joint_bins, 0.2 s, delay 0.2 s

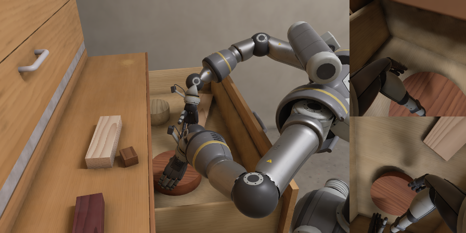R joints 149 -5 -122 70 -25 45 -66, 685 244 141, -31 91 -29, 8 -27 -96, 81, tips 13 -11 103, 18 89 104, 3 89 105, -11 90 102, -24 88 86. L joints -43 85 76 129 56 -74 151, 611 413 93, 52 -33 -78, 8 -90 43, 81, tips 13 10 103, 18 -89 104, 3 -90 105, -11 -90 102, -24 -88 86. Torso joints 69. Camera 77 968 796, 56 -64 -53, -77 -64 -5

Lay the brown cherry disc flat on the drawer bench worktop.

123 128 130 127 122 127 129 255 128 128 128 128 128 128 128 128 128 128 128 128 128 128 128 126 129 125 127 125 131 130 255 128 128 128 128 128 128 128 128 128 128 128 128 128 128 128 128
